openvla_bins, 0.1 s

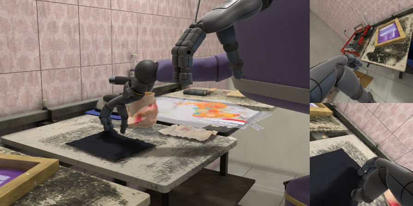R -119 74 996, -3 98 20, -83 -14 54, 39, tips 17 13 106, 26 68 107, 7 68 107. L 86 -45 495, 0 98 19, 90 -8 43, 83, tips 17 11 104, 26 -92 107, 7 -92 107. Camera 299, 0 -98 -19

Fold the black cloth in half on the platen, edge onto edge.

128 128 131 128 133 129 77 128 129 128 128 128 128 128 128 128 128 128 128 128 128 128 255 128 128 128 128 128 128 128 128 128
